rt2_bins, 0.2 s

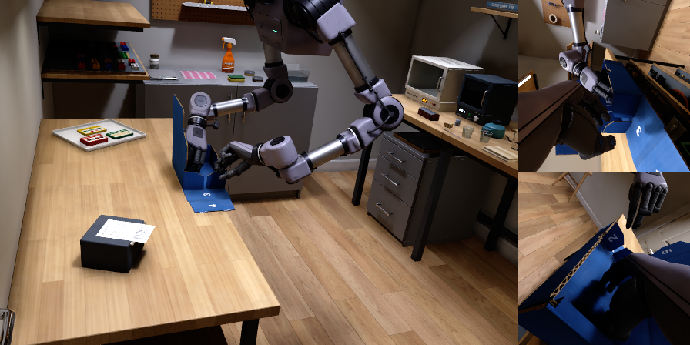R 300 -28 839, 33 4 -94, 0 100 4, 57, tips 15 10 124, 24 82 125, 5 81 125, -11 41 62, -27 39 55. L 253 172 905, 71 -17 -69, 3 98 -22, 23, tips 15 -28 124, 22 -66 125, 5 -66 125, -11 -40 66, -27 -38 60. Base. Camera 652 1407 1485, -36 -84 -40, -93 34 11

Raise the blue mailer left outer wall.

0 128 128 128 128 128 128 115 128 128 128 128 128 128 128 128 128 128 127 130 128 127 130 110 149 113 135 113 127 188 128 128 128 128 126 128 128 127 128 128 128 128 128 128 128 128 128 128
